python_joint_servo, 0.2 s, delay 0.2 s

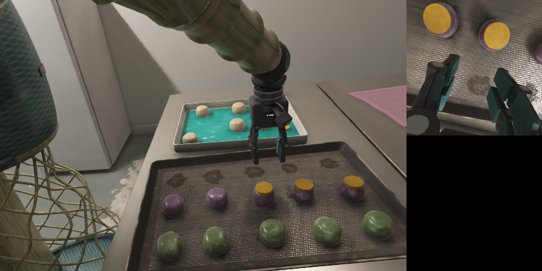R joints 119 55 39 105 100 61 -29, 707 -391 104, 0 0 -100, -94 35 0, 51. Torso joints 689. Base. Camera 407 -894 496, 23 84 -49, 94 -32 -11
arm.servo_j([2.072, 0.955, 0.680, 1.833, 1.748, 1.059, -0.505])
arm.gripper.move(0.051)
torso.move(0.689)
base.move(0.000, 0.000, 0.000)

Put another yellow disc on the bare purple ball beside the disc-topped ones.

arm.servo_j([1.989, 0.775, 0.760, 1.711, 1.830, 1.042, -0.498])
base.move(0.000, 0.000, -0.001)
